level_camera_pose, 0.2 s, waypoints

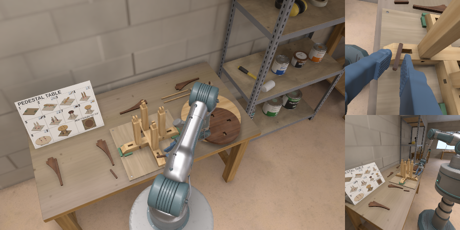R 2 1417 850, -73 68 -12, -17 0 99, 21. Base. Camera 2247, 2 79 62, 100 -2 0
R500854462427568488483500599021 B500500500

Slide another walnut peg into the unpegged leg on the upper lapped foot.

R499859462428568488483500599021
